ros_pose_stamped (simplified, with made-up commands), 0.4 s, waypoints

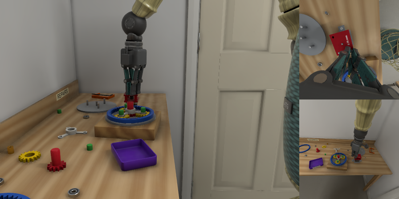R 652 -237 94, 3 3 -100, -93 36 -1, 7. Camera 392 642 295, 21 -94 -25, -98 -22 0
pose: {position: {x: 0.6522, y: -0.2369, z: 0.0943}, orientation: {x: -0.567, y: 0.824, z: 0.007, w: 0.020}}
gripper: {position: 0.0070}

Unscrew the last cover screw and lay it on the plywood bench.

pose: {position: {x: 0.6378, y: -0.2381, z: 0.0941}, orientation: {x: -0.885, y: 0.465, z: 0.021, w: 0.012}}
gripper: {position: 0.0000}
